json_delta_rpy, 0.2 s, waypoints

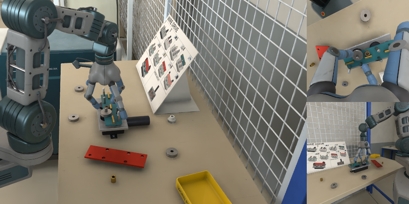R 447 2 117, 0 0 -100, 100 6 0, 43, tips 0 -31 157, 124 0 138, 0 31 157, -124 0 138. Base. Camera 24 -908 773, 48 69 -54, 84 -54 6

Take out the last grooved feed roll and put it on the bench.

{"arm": {"position": {"x": 2.3, "y": -2.3, "z": -15.1}, "rotation": {"roll": -0.2, "pitch": -0.1, "yaw": 1.1}, "thumb": {"thumb_x": 0.0, "thumb_y": -0.1, "thumb_z": 0.0}, "index": {"index_x": 0.1, "index_y": 0.0, "index_z": 0.4}, "middle": {"middle_x": 0.0, "middle_y": 0.1, "middle_z": -0.1}, "ring": {"ring_x": -0.1, "ring_y": 0.0, "ring_z": -0.1}}}
